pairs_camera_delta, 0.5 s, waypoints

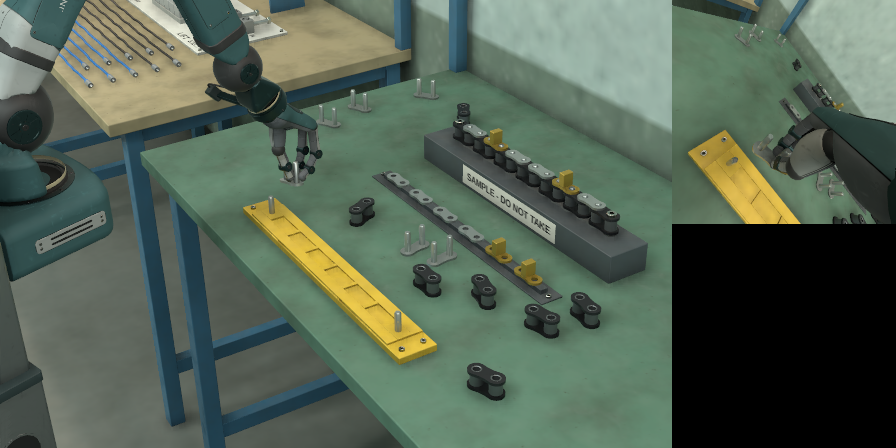R -70 -87 1857, 1 91 41, 78 -27 57, 2, tips 15 38 124, 21 55 125, 4 55 125. Base. Camera 950, -5 -86 -50

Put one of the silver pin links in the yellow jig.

position x=+1 y=+0 z=+1 rotation rx=+0.1 ry=-0.1 rz=+0.0 grip=-2 thumb thumb_x=+1 thumb_y=+6 thumb_z=-1 index index_x=+0 index_y=-4 index_z=-1 middle middle_x=+0 middle_y=-2 middle_z=-1 | base forward=-41 left=+0 turn_left=+0.0
